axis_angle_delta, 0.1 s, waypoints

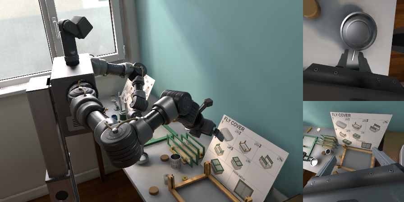R 524 -414 384, 54 39 -75, 58 -82 0, 110. L 325 107 20, -2 -26 -97, -100 7 0, 30. Base. Camera 100 -1361 1002, 20 89 -41, 97 -25 -7

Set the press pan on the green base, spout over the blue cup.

right position: 0.0 0.0 -0.1
left position: 0.1 -0.1 0.0; rotation: 0.00 -0.87 -0.50 0.4; gripper: 0.0
base: 0.0 0.0 0.0
